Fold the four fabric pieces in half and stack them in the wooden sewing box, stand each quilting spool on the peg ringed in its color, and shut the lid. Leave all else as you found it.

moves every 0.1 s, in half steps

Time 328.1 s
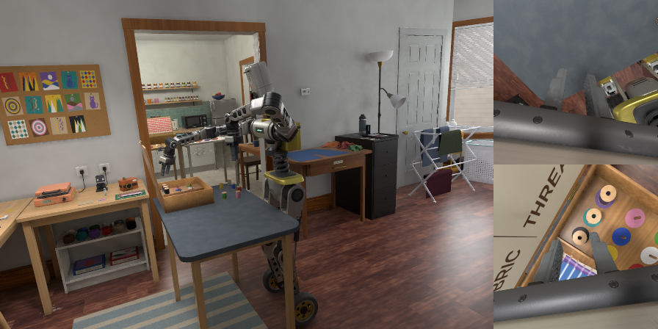C512 R358606716465593513536500593038e434547753 L479574636500600500536500593026e527504585

hold
hold
R516500500500504500510
R534500499500506500500
R550500499498508498500
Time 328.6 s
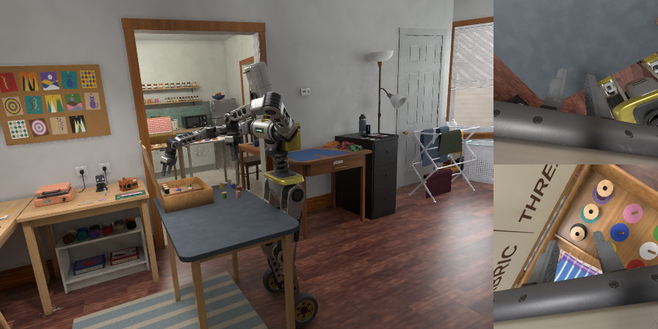C512 R361606716465593514537500593048e435547756 L479574636500600500536500593026e527504585

R566502499498512496500
R578504498498514496500
R586506496498516496500
R588508496498516496500
R588508498498516496500
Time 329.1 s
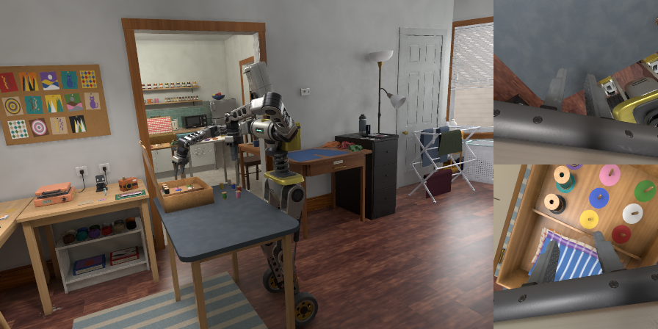C512 R383607715470594516550501587048e437546768 L479574636500600500536500593026e527504585

R588510498498516496500
R588512496498516494500
R588514496498516494500
R588514496498516496500
R588514496498516496500
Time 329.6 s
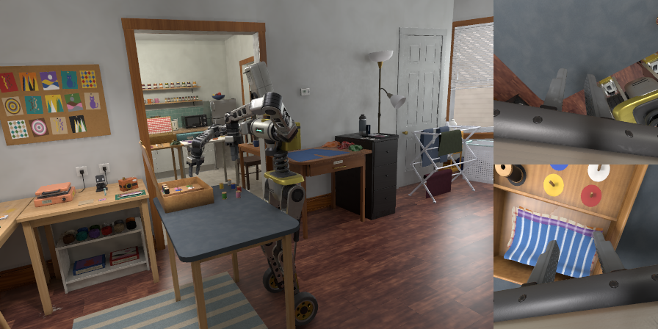C512 R405610715475595518561501579048e439548774 L479574636500600500536500593026e527504585

R586514496498516494500
R586514496498516494500
R586514496496516496500e502510500
R590518494496516498500e500512498
R590520494498518496500e496514490
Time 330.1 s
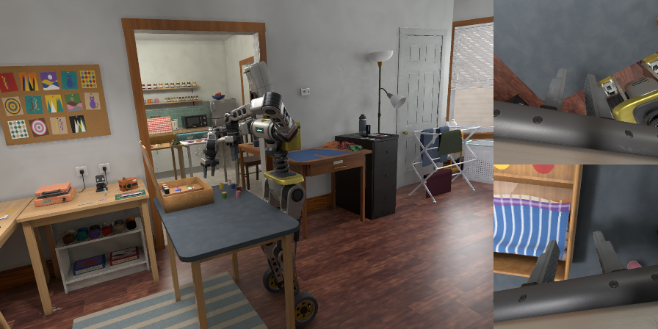C512 R432614713481596519574501568048e440551774 L479574636500600500536500593026e527504585

R590522494498518496500
R588524494496516496500
R586528496496516496500
R582532496498516498500
R576536495498516498500
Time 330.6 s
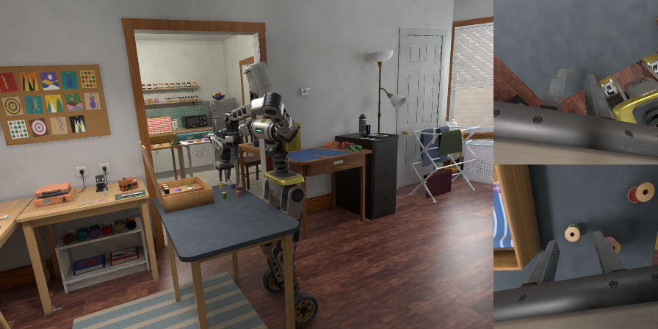C512 R457622712487597519583501555048e439559769 L479574636499600500536500593026e527504585

R570540495496514498500
R566552497498510498500
R560562497500506498500
R542566499500504500500
R522562500
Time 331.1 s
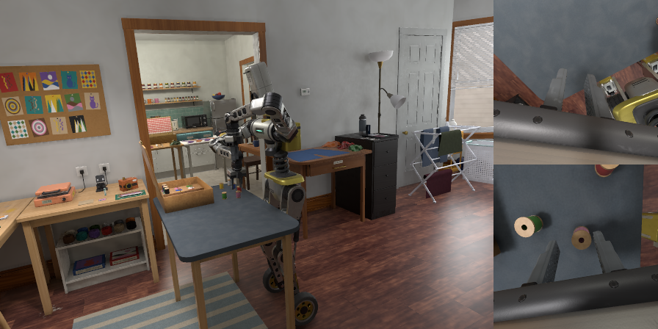C512 R473637711489598519588500547048e442572762 L479574636500600500536500593026e527504585

R508552502
R502538500
R500520498
R500506500
hold
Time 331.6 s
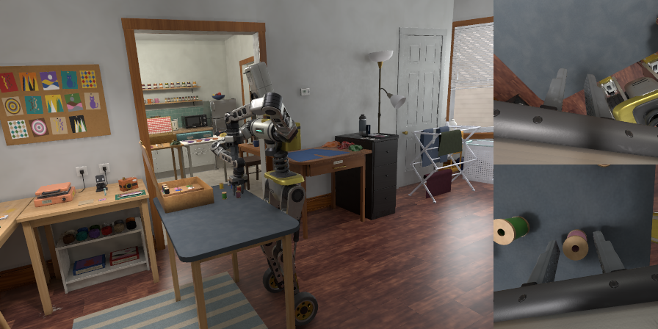C512 R474646711489598519588501547048e443577761 L479574636500600500536500593026e527504585

hold
R500500500500500500492
hold
hold
hold
R500498500500500500495
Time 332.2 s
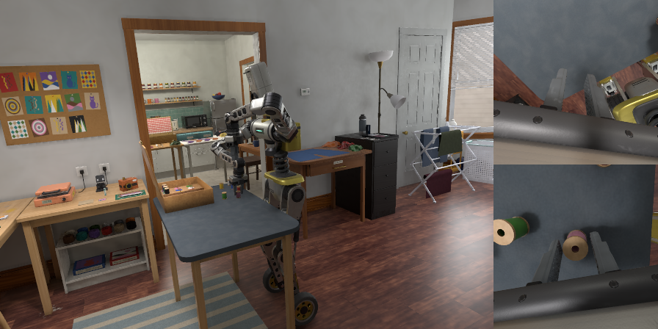C512 R474646711489598519588501547040e443577761 L479574636500600500536500593026e527504585

hold
R500500500500500500494
hold
hold
hold
R500500500500500500490
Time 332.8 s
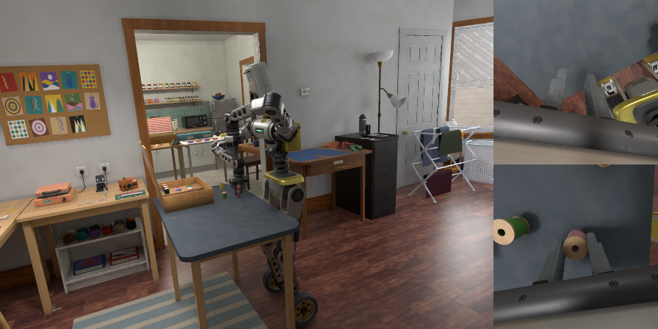C512 R474645711489598519588500547030e443577761 L479574636500600500536500593026e527504585

hold
hold
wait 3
R498484500
R496466500
R492452502
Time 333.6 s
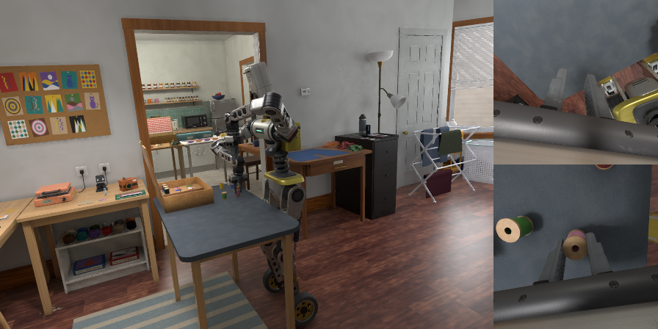C512 R474643711489598519588501547029e443575762 L479574636500600500536500593026e527504585

R484444504
R462440511
R442440517
R432446521
R428456523
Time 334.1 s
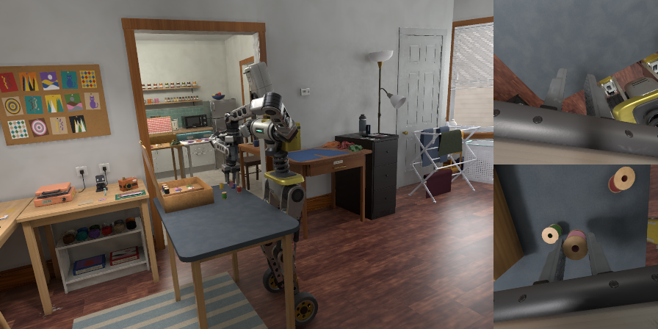C512 R462626715490598518588501547029e441563771 L479574636500600500536500593026e527504585

R424464525
R424468525
R421474526500502500500
R419478530
R417482530500500500500e513472532
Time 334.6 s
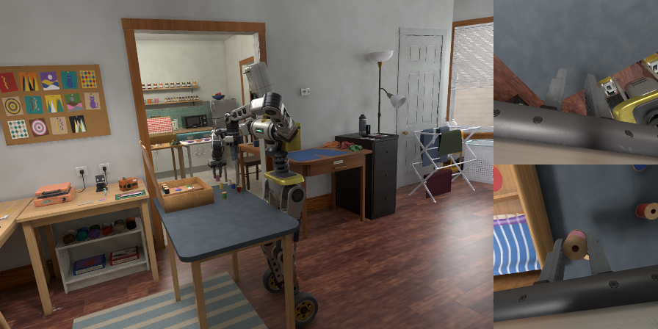C512 R440617722490598519588500547029e444554783 L479574636500600500536500593026e528504585

R417486530
R419492530
R419496530
R417498530
R417498528
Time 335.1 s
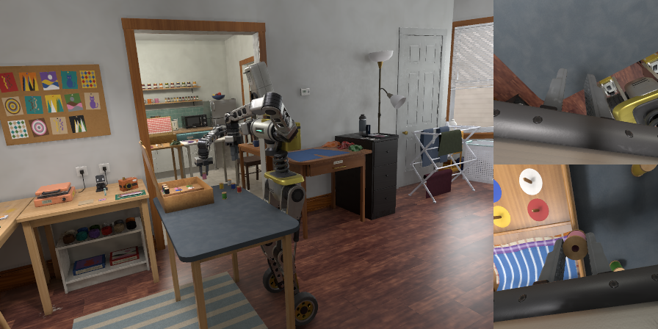C512 R417615731490598519588500547029e446550788 L479574636500600500536500593026e527504585

R417498528
R419498528
R419498528
R417498530
R417502532
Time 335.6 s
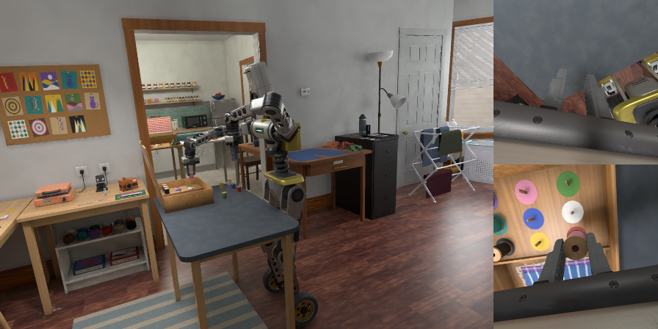C512 R397615738491598519588500547029e444550784 L479574636499600500536500593026e527504585

R417506530
R417512530
R421518528
R436528525
R450536519
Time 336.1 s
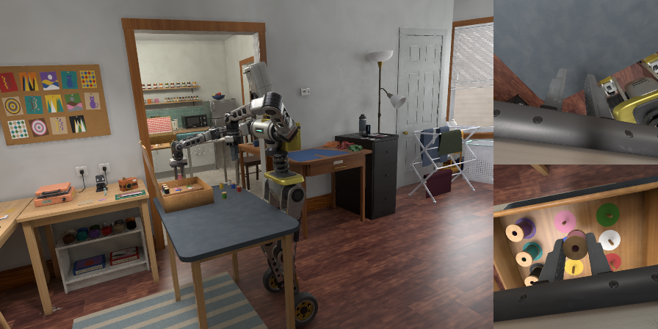C512 R373619747491598518588500547029e439552773 L479574636499600500536500593026e527504585

R464536513
R478532508
R490520502
hold
hold
